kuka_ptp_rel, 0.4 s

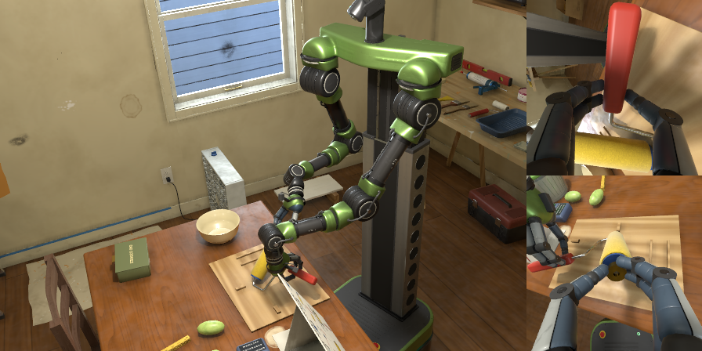R joints -1 -33 126 58 -54 58, 422 -128 924, 75 9 -65, -2 -99 -15, 14, tips 0 -16 145, 12 11 144, -12 20 147. L joints -20 28 64 -1 -94 -154, 500 26 859, -67 -4 -74, 73 10 -67, 23, tips 0 21 145, 12 -20 146, -12 -20 146. Torso joints 673. Base. Camera 1495 1147 2166, -54 -67 -51, -75 66 -8

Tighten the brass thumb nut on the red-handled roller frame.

R: PTP_REL {A1 0.06, A2 0.04, A3 0.04, A4 0.00, A5 -0.09, A6 0.02}
R: GRIP(10.5)
R: SET_thumb({thumb_x 0.0, thumb_y -29.0, thumb_z 15.0})
R: SET_index({index_x 0.0, index_y 14.2, index_z 6.7})
R: SET_middle({middle_x 0.0, middle_y 29.6, middle_z 13.2})
L: GRIP(8.9)
